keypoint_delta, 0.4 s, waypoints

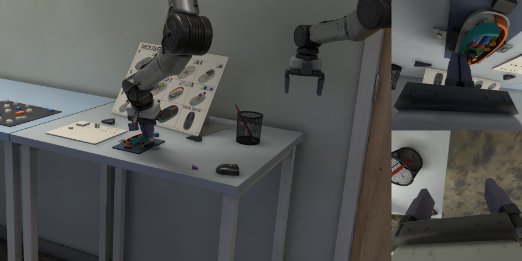R 370 345 1792, 0 100 0, 100 0 -8, 94. L -119 491 1711, 18 91 38, -91 1 40, 2. Base. Camera 542, 2 27 96, 100 -6 0

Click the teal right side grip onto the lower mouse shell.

R500500500 L501513501503500496495500500 B500500500
